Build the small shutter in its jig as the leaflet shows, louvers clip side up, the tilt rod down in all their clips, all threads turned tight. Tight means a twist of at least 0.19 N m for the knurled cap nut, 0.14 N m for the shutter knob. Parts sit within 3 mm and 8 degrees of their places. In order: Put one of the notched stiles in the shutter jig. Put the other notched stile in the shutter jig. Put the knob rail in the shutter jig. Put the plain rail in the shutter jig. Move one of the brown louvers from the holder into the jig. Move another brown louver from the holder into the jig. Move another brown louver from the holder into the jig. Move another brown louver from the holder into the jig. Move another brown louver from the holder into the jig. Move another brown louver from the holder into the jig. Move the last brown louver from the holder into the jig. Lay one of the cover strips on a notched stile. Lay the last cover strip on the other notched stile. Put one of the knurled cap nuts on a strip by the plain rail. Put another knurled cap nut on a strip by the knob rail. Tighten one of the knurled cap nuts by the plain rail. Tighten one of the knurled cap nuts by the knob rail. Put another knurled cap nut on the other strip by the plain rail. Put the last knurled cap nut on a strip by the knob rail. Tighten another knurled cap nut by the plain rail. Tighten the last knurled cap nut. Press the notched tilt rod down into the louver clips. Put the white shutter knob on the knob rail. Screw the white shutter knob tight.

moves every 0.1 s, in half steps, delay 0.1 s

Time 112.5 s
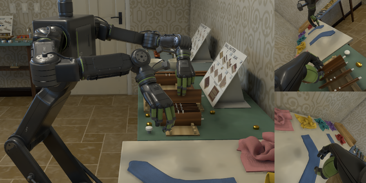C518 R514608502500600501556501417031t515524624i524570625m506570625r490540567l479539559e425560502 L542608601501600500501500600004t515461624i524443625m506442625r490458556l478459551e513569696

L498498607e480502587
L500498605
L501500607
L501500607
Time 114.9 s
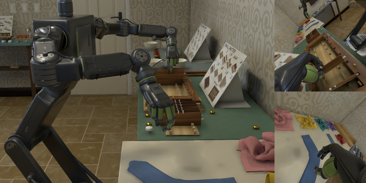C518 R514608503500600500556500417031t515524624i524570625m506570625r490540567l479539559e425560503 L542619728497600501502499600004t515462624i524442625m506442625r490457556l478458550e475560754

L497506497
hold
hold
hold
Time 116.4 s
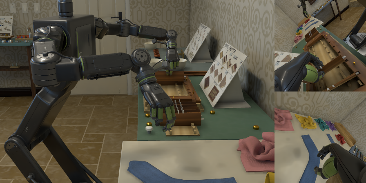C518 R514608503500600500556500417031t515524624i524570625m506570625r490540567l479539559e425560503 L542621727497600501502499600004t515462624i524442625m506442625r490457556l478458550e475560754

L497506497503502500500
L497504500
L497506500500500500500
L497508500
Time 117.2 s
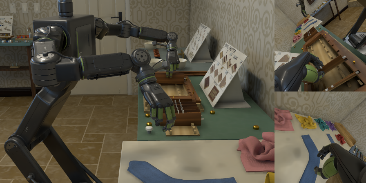C518 R514608503500600500556500417031t515524624i524570625m506570625r490540567l479539559e425560503 L542624727497600501503499600004t515462624i524442625m506442625r490457556l478458550e476561753

L497504500
L494502499
L494504499
L496506498
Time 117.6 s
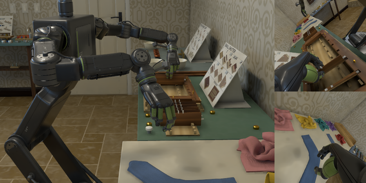C518 R514608503500600500556501417031t515524624i524570625m506570625r490540567l479539559e425560503 L542626727497600501503499600004t515462624i524442625m506442625r490457556l478458550e476562753

L499504498
L502502499
L500504500
L497506500500500497500
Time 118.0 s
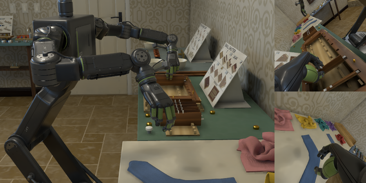C518 R514608503500600500556500417031t515524624i524570625m506570625r490540567l479539559e425560503 L543627727497600501503499600004t515462624i524442625m506442625r490457556l478458550e477563752

L496508501501500494500
L493510501499500493500
L494508499
L496506498
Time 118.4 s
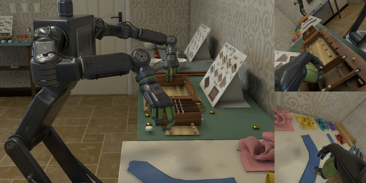C518 R514608503500600500556501417031t515524624i524570625m506570625r490540567l479539559e425560503 L542630727500600501503499600004t515462624i524442625m506442625r490457556l478458550e475562753

L499502498t500485494i498509497
L499500498
hold
hold
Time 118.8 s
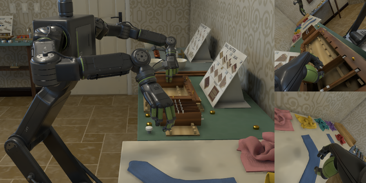C518 R514608503500600500556501417031t515524624i524570625m506570625r490540567l479539559e425560503 L542631727501600501503499600004t514462624i523443625m506443625r490457556l478458550e475563753

L497498500t500492497i499504498m500504498
Lt501500500i501500500m500500501
Lt500502500i500498500m500498500
Lt500503500i500496500m500496500
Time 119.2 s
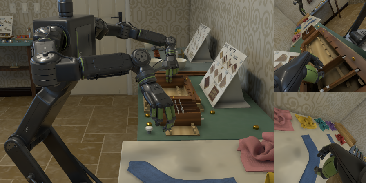C518 R514608503500600500556500417031t515524624i524570625m506570625r490540567l479539559e425560503 L542631727501600501503499600006t514463624i523442625m506442625r490457556l478458550e475563753

hold
Lt500502500i500499500m500498500
L497490500t500502500r500501502l500501501
L497476500t501502500r500502506l501502505
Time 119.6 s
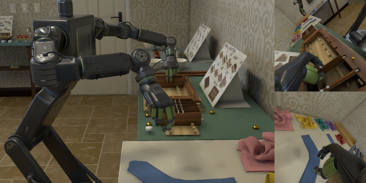C518 R514608503500600500556501417031t515524624i524570625m506570625r490540567l479539559e425560503 L542631727500600501503499600012t514466624i523439625m506438625r490457556l478458550e475562753

L499454498i500499500r500501505l501503505
L499430498r500503504l501501506
L498430478m501500500r500502504
L497450438l500500503
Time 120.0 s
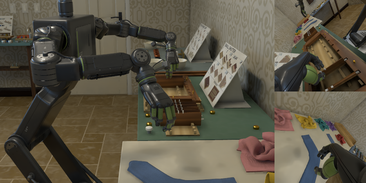C518 R514608503500600500556500417031t515524624i524570625m506570625r490540567l479539559e425560503 L542622727501600501503499600014t515467624i523439625m506438625r490459561l479461556e474560755

L496474408
L497488394r500499501
L498496392r500499501
L498498392r500499501e532512479
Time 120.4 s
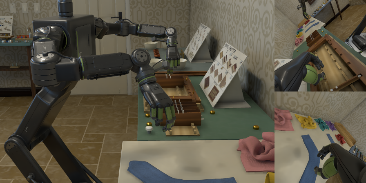C518 R514608502500600500556501417031t515524624i524570625m506570625r490540567l479539559e425560503 L542615707501600502503498600014t515467624i523438625m507439625r490460565l478461559e477561753

L498498392
L498496392r500500501
L496498393
L496498393l500500501
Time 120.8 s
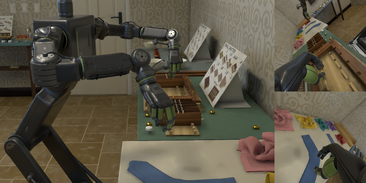C518 R514608502500600500556501417031t515524624i524570625m506570625r490540567l479539559e425560503 L542615683500600502503498600014t515467624i523438625m507439625r490460566l478461559e485565746

L496498393
L498498392499498498500
L497498394e547514444
L497498394
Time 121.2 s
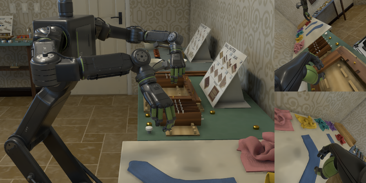C518 R514608502500600500556501417031t515524624i524570625m506570625r490540567l479539559e425560503 L542615659501600501502499600014t515467624i523438625m507439625r490460566l478461560e496569735

L497496394
L496496393
L497498394
L497498394
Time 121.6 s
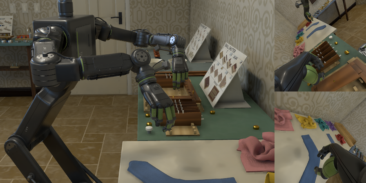C518 R514608502500600500556501417031t515524624i524570625m506570625r490540567l479539559e425560502 L542615635501600501502499600014t515467624i523438625m507439625r490460566l478461560e506572718

L497498394e534500414
L497498394
L497496397
L496496396
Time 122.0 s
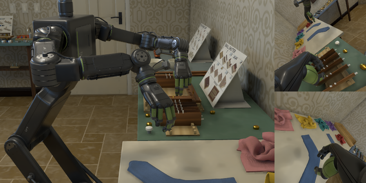C518 R514608502500600500556501417031t515524624i524570625m506570625r490540567l479539559e424560502 L542615614501600501502499600014t515467624i523438625m507439625r490460566l478461560e511572704

L499506409
L497524433
L499532460
L499530486
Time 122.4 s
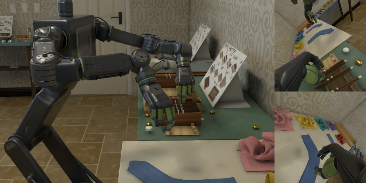C518 R514608502500600501556501417031t515524624i524570625m506570625r490540567l479539559e424560502 L542619592501600501502499600014t515467624i523438625m507439625r490460566l478461560e513574683

L498520501
hold
L498500504
hold
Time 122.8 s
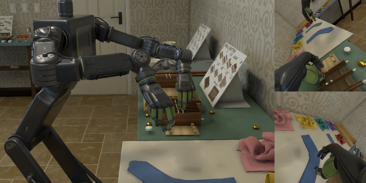C518 R514608502500600501556501417031t515524624i524570625m506570625r490540567l479539559e424560502 L542623591501600501502499600014t515467624i523438625m507439625r490460566l478461560e512576683

hold
hold
hold
L499498506
hold
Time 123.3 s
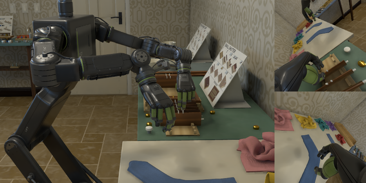C518 R514608502500600501556501417031t515524624i524570625m506570625r490540567l479539559e424560502 L542623591501600501502499600014t515467624i523438625m507439625r490460566l478461560e512576683

hold
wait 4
L498500504498498501500
L498506504
L500514503
